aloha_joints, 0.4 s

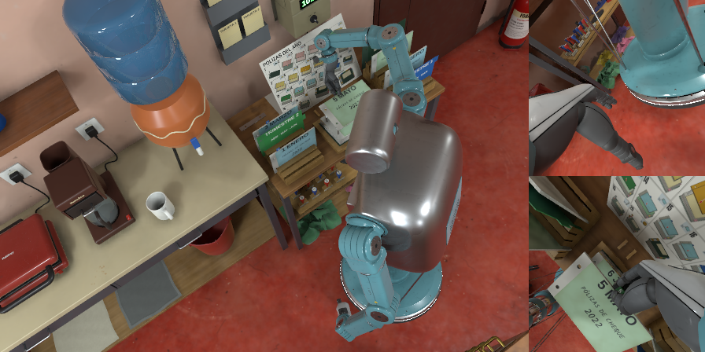R joints 102 69 -110 72 117 -94 26, 389 -434 880, -77 49 -41, 43 -9 -90, 0, tips 18 54 116, 21 67 127, 4 64 127. L joints -16 14 8 51 83 -39 -128, 104 322 407, -8 12 -99, -57 81 14, 96, tips 15 12 123, 21 -106 124, 4 -106 125. Torso joints 242. Base. Camera -28 645 2327, 33 -37 -87, -90 -41 -17
[-0.285, 0.243, 0.147, 0.898, 1.450, -0.687, -2.235, 1.00, 0.015, 0.012, 0.123, 0.021, -0.106, 0.124, 0.004, -0.106, 0.125, 1.779, 1.202, -1.921, 1.248, 2.046, -1.638, 0.451, 0.00, 0.018, 0.054, 0.116, 0.021, 0.067, 0.127, 0.004, 0.064, 0.127, 0.242, 0.000, 0.000, 0.000]

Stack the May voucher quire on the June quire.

[-0.285, 0.243, 0.147, 0.898, 1.450, -0.687, -2.236, 1.00, 0.015, 0.012, 0.123, 0.021, -0.106, 0.124, 0.004, -0.106, 0.125, 1.767, 1.196, -1.921, 1.242, 2.044, -1.629, 0.439, 0.00, 0.020, 0.068, 0.107, 0.021, 0.057, 0.126, 0.004, 0.058, 0.125, 0.242, 0.000, 0.000, 0.000]
